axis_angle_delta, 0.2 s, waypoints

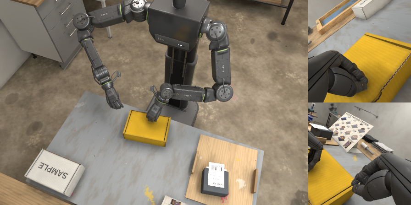R 498 -137 1025, 5 42 -91, 76 57 31, 0, tips 12 38 103, 18 45 105, 3 41 105, -10 42 102, -23 44 92. L 460 13 946, -2 -20 -98, -99 11 0, 0, tips 12 -38 104, 19 -45 106, 4 -42 105, -11 -42 102, -23 -44 92. Base. Camera 1016 302 2109, -48 -22 -85, -40 91 -1

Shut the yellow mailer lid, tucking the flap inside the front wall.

right position: 0.0 0.0 0.0; thumb: 0.0 0.2 0.0; index: 0.0 -0.2 -0.1; middle: 0.0 -0.1 0.0; ring: 0.0 0.0 0.0; little: 0.0 0.1 0.0
left position: -0.2 0.3 1.8; rotation: -0.77 0.63 0.00 0.2; gripper: 0.0; thumb: 0.1 -0.3 -0.1; index: 0.0 0.3 -0.1; middle: -0.1 0.1 -0.1; ring: 0.0 0.0 0.0; little: 0.0 0.0 0.0
base: 0.0 0.0 0.0
